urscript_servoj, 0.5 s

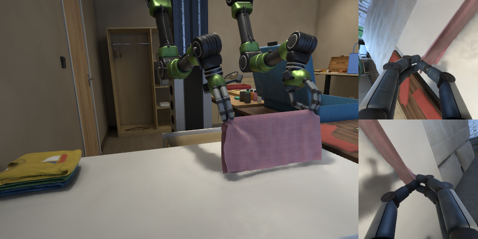R joints -4 12 96 13 -101 29, 635 -173 989, 66 -6 -75, 66 -43 62, 0, tips 0 -6 145, 12 4 146, -12 0 145. L joints -7 17 89 16 -100 25, 660 126 989, 66 -6 -75, -71 -38 -59, 0, tips 0 6 145, 12 -4 146, -12 -5 146. Torso joints 748. Base. Camera 1226 -517 1149, -92 30 -24, 32 95 -4
servoj([-0.0684, 0.2076, 1.6751, 0.2333, -1.7702, 0.5094]) # right
rq_move(255) # right
set_thumb([0.000, -0.006, 0.145]) # right
set_index([0.012, 0.004, 0.146]) # right
set_middle([-0.012, 0.000, 0.145]) # right
servoj([-0.1153, 0.2910, 1.5575, 0.2877, -1.7534, 0.4440]) # left
rq_move(255) # left
set_thumb([0.000, 0.006, 0.145]) # left
set_index([0.012, -0.004, 0.146]) # left
set_middle([-0.012, -0.005, 0.146]) # left
set_torso([0.748])
set_base([0.000, 0.000, 0.0000])

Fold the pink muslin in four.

servoj([-0.0810, 0.1087, 1.7251, 0.2380, -1.7630, 0.5177]) # right
set_thumb([0.000, 0.017, 0.131]) # right
set_index([0.012, -0.016, 0.136]) # right
set_middle([-0.012, -0.015, 0.136]) # right
servoj([-0.1171, 0.1918, 1.6176, 0.2931, -1.7582, 0.4488]) # left
set_thumb([0.000, -0.018, 0.131]) # left
set_index([0.012, 0.014, 0.137]) # left
set_middle([-0.012, 0.013, 0.137]) # left
